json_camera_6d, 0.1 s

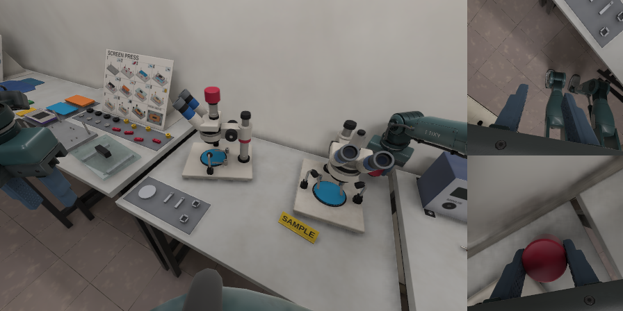R 504 45 699, 14 64 76, 72 46 -52, 47. L -295 70 317, 1 75 66, 100 -7 7, 44. Base. Camera 1302, 0 -76 -65
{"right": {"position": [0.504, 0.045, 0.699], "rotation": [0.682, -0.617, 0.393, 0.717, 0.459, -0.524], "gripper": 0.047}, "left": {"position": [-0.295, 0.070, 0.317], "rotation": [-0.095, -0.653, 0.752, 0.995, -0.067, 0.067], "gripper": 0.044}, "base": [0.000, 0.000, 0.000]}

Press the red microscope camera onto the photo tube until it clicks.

{"right": {"position": [0.499, 0.019, 0.672], "rotation": [0.729, -0.581, 0.361, 0.667, 0.486, -0.565], "gripper": 0.037}, "left": {"position": [-0.295, 0.070, 0.317], "rotation": [-0.095, -0.653, 0.752, 0.995, -0.067, 0.067], "gripper": 0.044}, "base": [0.000, 0.000, 0.000]}
